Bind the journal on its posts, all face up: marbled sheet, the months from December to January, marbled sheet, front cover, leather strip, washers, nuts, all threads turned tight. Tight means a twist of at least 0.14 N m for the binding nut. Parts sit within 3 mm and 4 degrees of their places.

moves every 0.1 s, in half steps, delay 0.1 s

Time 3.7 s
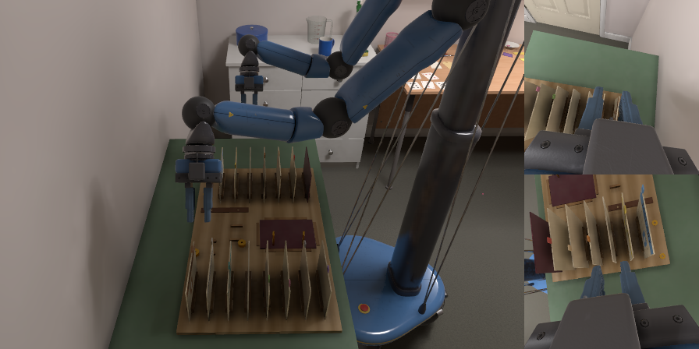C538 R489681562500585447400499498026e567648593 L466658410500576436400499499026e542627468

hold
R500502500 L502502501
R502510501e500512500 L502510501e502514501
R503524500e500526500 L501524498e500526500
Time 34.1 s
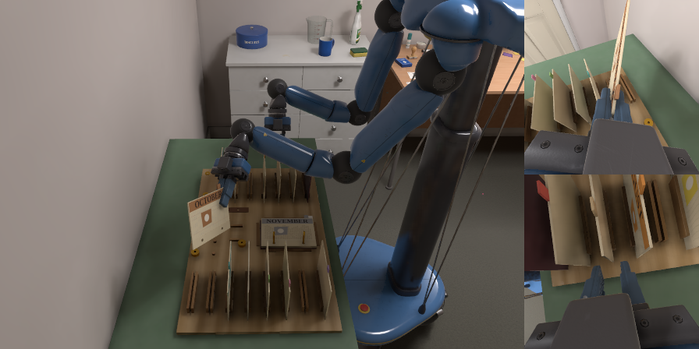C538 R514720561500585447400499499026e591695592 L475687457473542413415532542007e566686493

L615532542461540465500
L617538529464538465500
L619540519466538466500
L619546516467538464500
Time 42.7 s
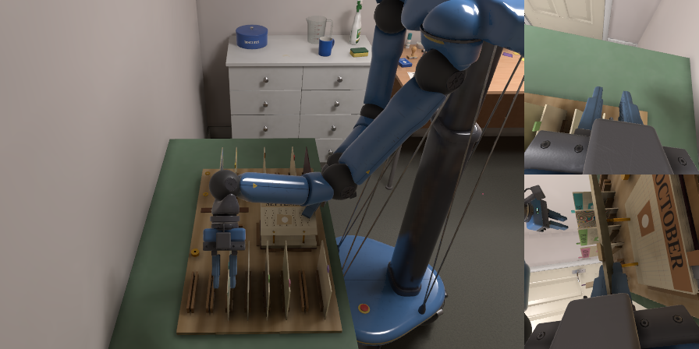C538 R533720477448526419499595531006e606696592 L479697397501571429400500499027e552674464

R500524500
R500526500
R501526498
R500526500
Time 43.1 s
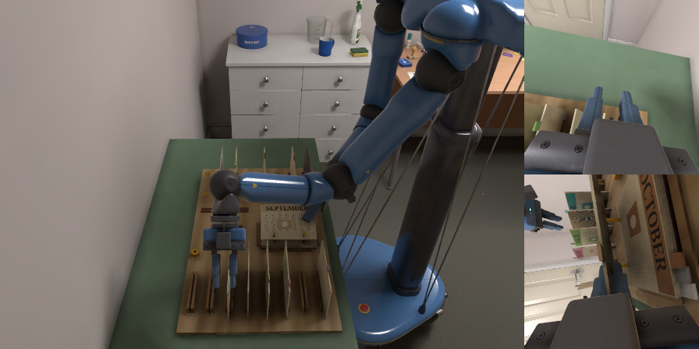C538 R533725477448526419499595531006e605696592 L479697397501571429400500499027e552674464

R500524500
R500514500
hold
hold
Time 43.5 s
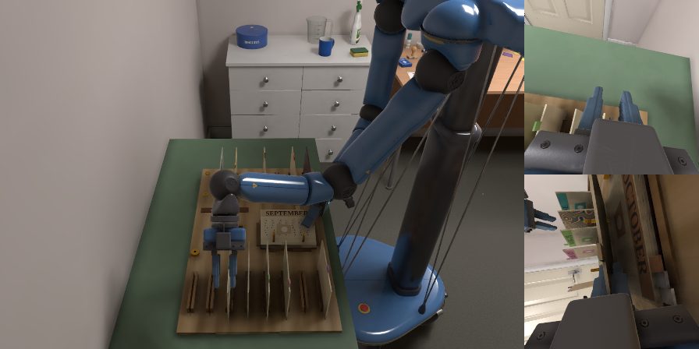C538 R533730477448526419499595531006e605696591 L479697397501571429400500499027e552674464

R501500498500500500510
R501500498500500500509
hold
hold
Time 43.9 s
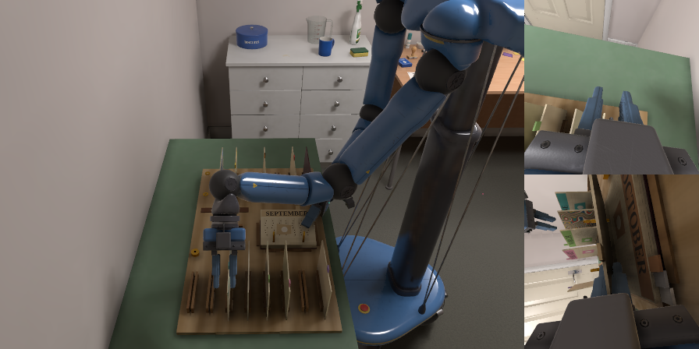C538 R533730477448526419499595531006e605696591 L479697397501570429400500499027e552674464

hold
hold
hold
hold
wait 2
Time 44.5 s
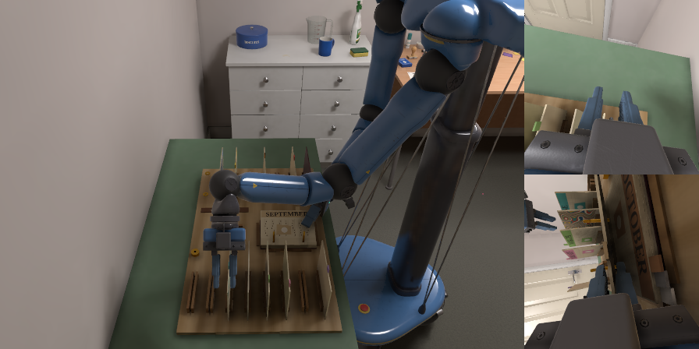C538 R533730477448526419499595531015e605696591 L479697397501571429400500499027e552674464

hold
hold
hold
R513498506500496500500
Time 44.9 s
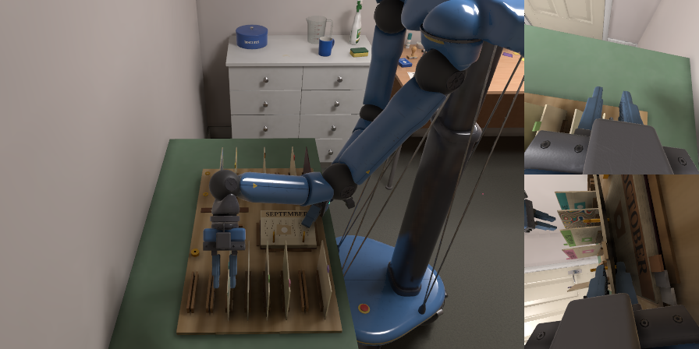C538 R533730477448526419499595531015e605696591 L479697397501571429400500499027e552674464

R527498514500492500500
R538500519500488500500
R545500522500486500500
R544498521500486500500
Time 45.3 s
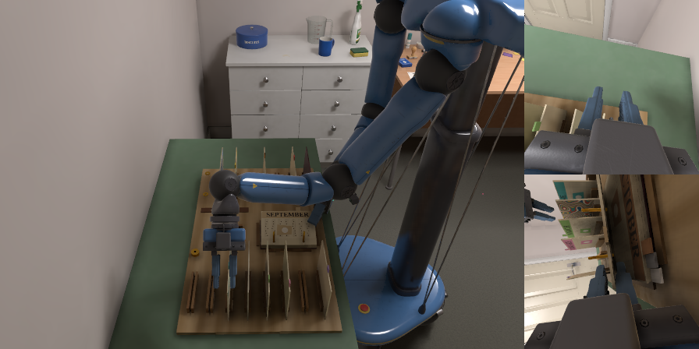C538 R540730480454526415497595531015e607696595 L479697397501571429400500499027e552674464

R536498515500488500514
R525486510502490501500
R518470506506490502500
R520442509520478507500
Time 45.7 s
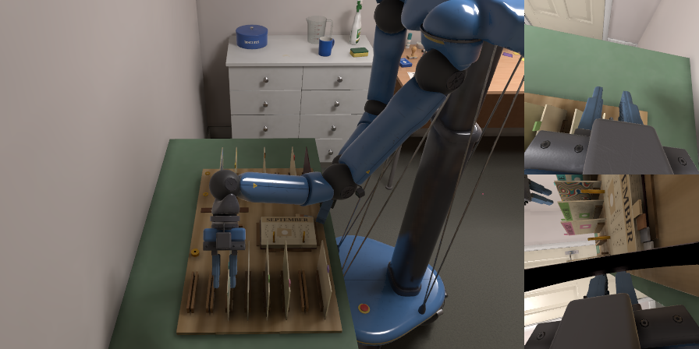C538 R547728483461527412494595532018e611695601 L479697397501571429400500499027e552674464

R526416519534464514500
R511404533542456527500
R485404546543450540500
R448422556538448549500
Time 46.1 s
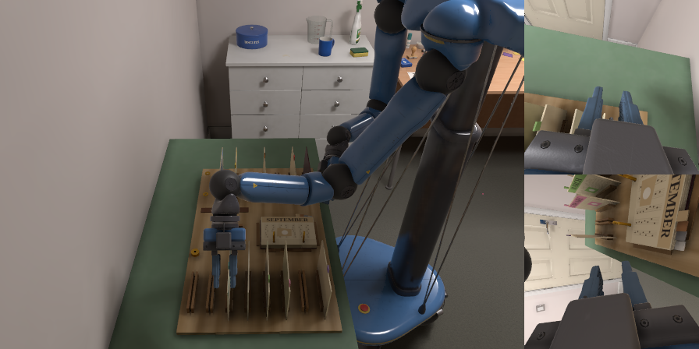C538 R550710489479546413469581550029e613695601 L479697397501570429400499499027e552674464

R413448561533450553500
R396466566532448552500
R393476574534446549500
R393484581534446546500
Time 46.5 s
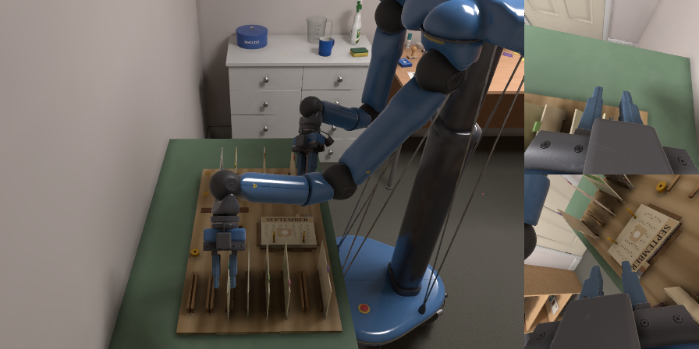C538 R531699503491561421424546545029e601696589 L479697397501571429400500499027e552674464

R397492586532448545500
R404500591534448542500
R410508596538448537500
R431522593530458526500
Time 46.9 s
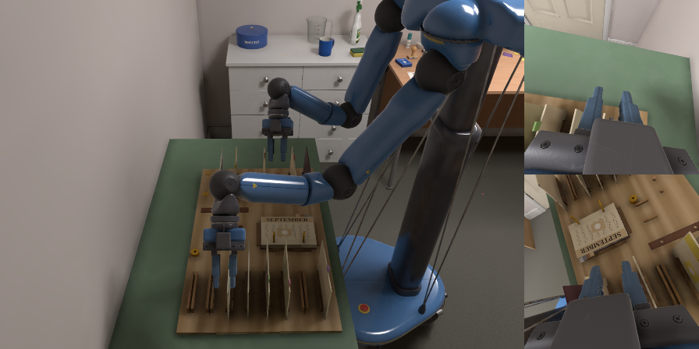C538 R510698522498578437402510515029e580692582 L479697397501571429400500499027e552674464

R457538588520474514500
R480554577
R495566563503498502500
R500574552
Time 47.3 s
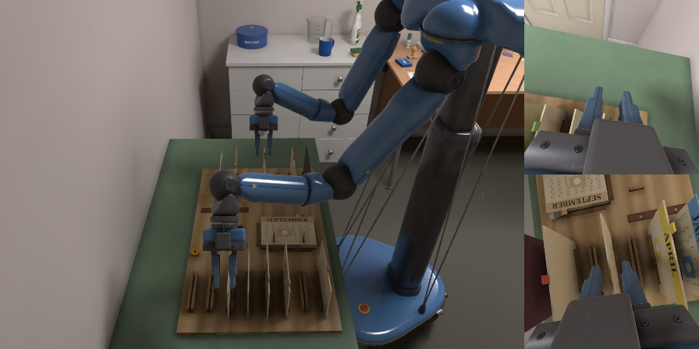C538 R502708540500584446400500499029e573690585 L478698397501571429400500499027e552674464

R501574540502500501491
R499562526
R498546516500500500470
R499524509
